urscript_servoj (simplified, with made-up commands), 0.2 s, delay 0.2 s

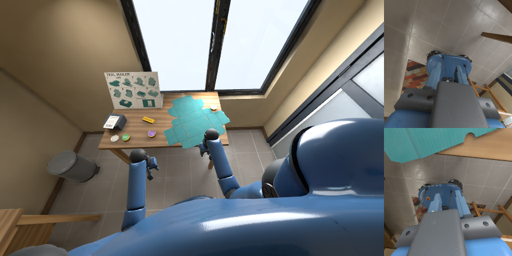R joints 3 -4 106 5 -102 -2, 422 -213 48, -1 8 -100, 0 -100 -8, 36. L joints -11 -3 106 5 -101 12, 420 131 50, -1 -9 -100, 0 -100 9, 36. Torso joints 687. Base. Camera 123 -22 862, 53 -17 -83, -30 -95 0
right: servoj([0.0487, -0.0706, 1.8490, 0.0860, -1.7803, -0.0311])
right: rq_move(158)
left: servoj([-0.1949, -0.0610, 1.8456, 0.0883, -1.7620, 0.2122])
left: rq_move(158)
set_torso([0.687])
set_base([0.000, 0.000, 0.0000])

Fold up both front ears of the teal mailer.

right: servoj([0.0599, -0.0654, 1.8382, 0.0901, -1.7777, -0.0417])
left: servoj([-0.2039, -0.0536, 1.8360, 0.0843, -1.7621, 0.2204])
set_base([0.015, -0.032, 0.0149])
